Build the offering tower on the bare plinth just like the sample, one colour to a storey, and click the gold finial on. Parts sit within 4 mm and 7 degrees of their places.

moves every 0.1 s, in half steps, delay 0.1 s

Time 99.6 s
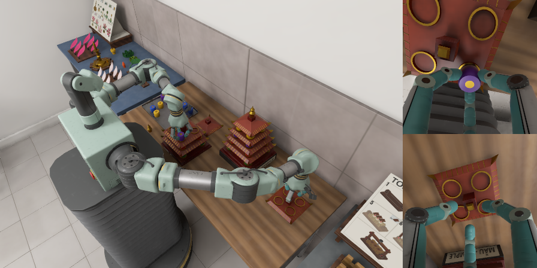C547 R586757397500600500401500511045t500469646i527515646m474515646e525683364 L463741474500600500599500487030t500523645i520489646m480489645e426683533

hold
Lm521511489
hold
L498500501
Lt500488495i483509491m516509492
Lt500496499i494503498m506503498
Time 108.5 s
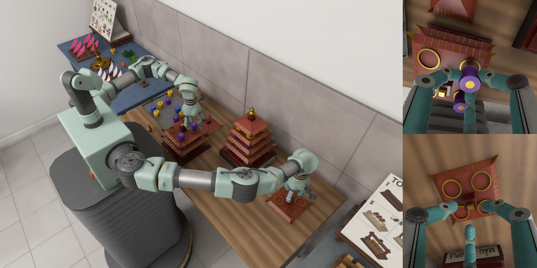C547 R586757397500600500401500511045t500469646i527515646m474515646e525683364 L479736487501600500599499487030t500523646i520489646m480489646e426678533

hold
L498508501
L498518501
L498522501
L498518501
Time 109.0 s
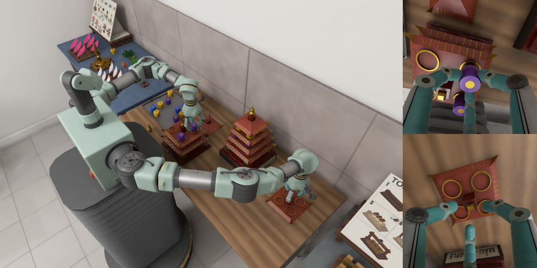C547 R586757397500600500401500511045t500469646i527515646m474515646e525683364 L480738487500600500599500487030t500523646i520489646m480489646e426680533

L498514501
L497512499
L497508499
hold
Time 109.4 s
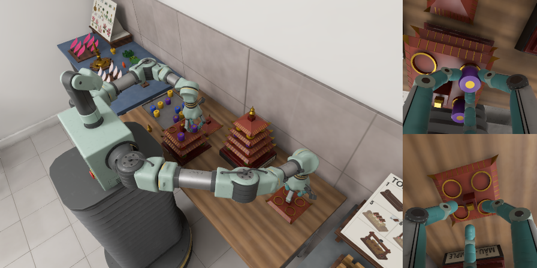C547 R586757397500600500401500511045t500469646i527515646m474515646e525683364 L480741487501600500599499487030t500523646i520489646m480489646e426681533

Lt500487494i484510492m516511491
Lt500485493i482511490m519513489
Lt500483492i479512489m521514488
Lt500486494i483510492m517511491
Lt500495498i494503498m506504498
L496498500t500501500i501500500m499499500
Lt500502500i502499500m498499500
L496494500t500503500i503498500m497498500
L496476500m498499500
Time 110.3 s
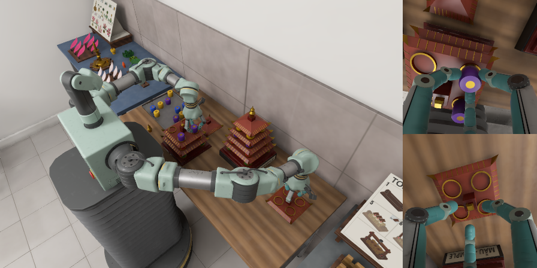C547 R586757397500600500401500511045t500469646i527515646m474515646e525683364 L480741487501600500599499487034t500525646i522488646m478488646e426681533

L494454506
L480438526500502500500t500501500i501499500m499499500
L464440556500506500500t500501500i501499500
L445468584500512500500t500502500m499499500
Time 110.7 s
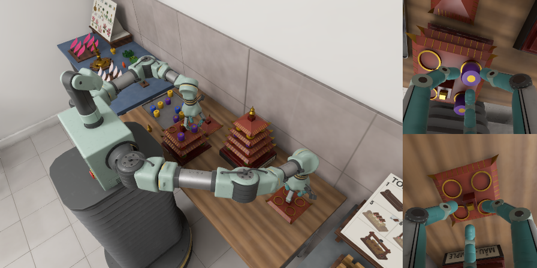C547 R586757396500600500401500511045t500469646i527515646m474515646e525683364 L478734490501600500599500487038t500527646i524487646m476487646e422675536

L434502601500518500500i501499501
L427532609500520500500t500501501
L430542610500520500500
L429546608501520502500
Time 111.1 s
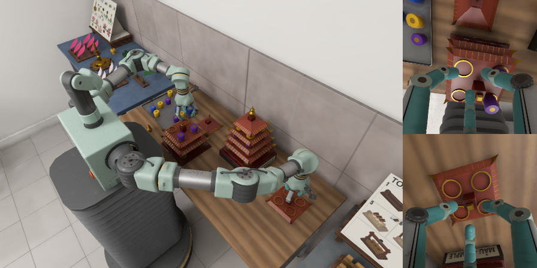C547 R586757397500600500401500511045t500469646i527515646m474515646e525683364 L467734507501600500597499477041t500529646i525486647m475486646e405675546

L430548607501520502500
L433556604500520500500
L436566597500520500500
L447578583500518500500
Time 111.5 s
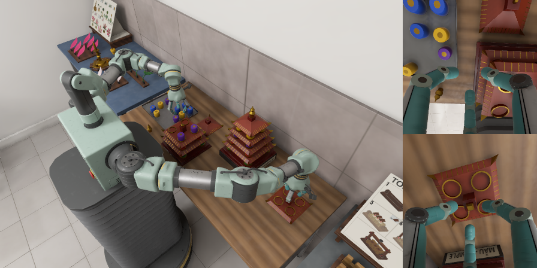C547 R586757397500600500401500511045t500469646i527515646m474515646e525683364 L455744526500600500594500465041t500529647i525486647m475486646e388679552

L457586564500516500500
L475578538502514499500
L486560516502510499500
L494532506
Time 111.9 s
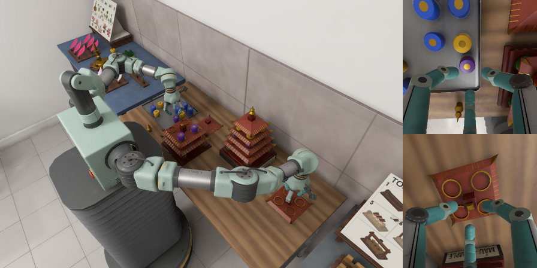C547 R586757397500600500401500511045t500469646i527515646m474515646e525683364 L449759537500600500590500456041t500529647i525486647m475486646e381686553

hold
hold
L497498499500500500500
hold
